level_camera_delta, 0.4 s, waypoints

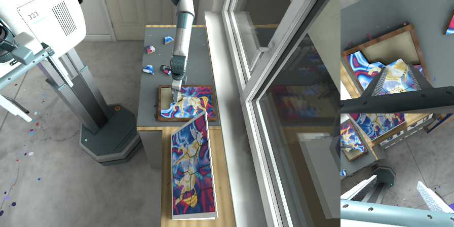R -335 443 301, 0 100 0, -58 0 -81, 128. L 40 951 673, 0 100 0, 21 0 98, 67. Base. Camera 1004, 0 87 50, 100 0 0

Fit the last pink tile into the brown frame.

R500500500 L503510499500500500490 B500500500
